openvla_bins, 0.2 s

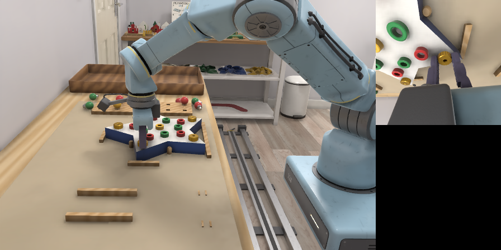R -113 33 850, -3 92 38, 16 38 -91, 23. Base. Camera 1181, 3 -92 -38

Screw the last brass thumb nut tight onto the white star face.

132 128 128 125 205 160 0 128 128 128
